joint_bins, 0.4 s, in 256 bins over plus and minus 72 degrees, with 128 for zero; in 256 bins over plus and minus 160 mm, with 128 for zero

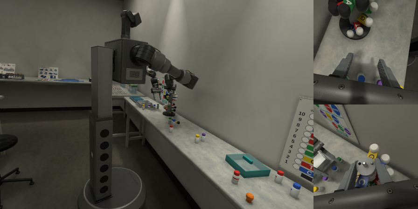R joints 68 11 -78 98 -50 -51 -71, 589 79 236, 61 45 -65, 59 -81 0, 41. L joints 80 42 -103 82 -50 22 -144, 550 240 135, -6 -54 -84, -99 11 -1, 58. Torso joints 842. Base. Camera -413 -1085 467, 57 79 -24, 82 -56 9

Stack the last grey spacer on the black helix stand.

127 128 127 128 131 128 126 81 128 128 128 128 128 128 128 133 128 128 128 128
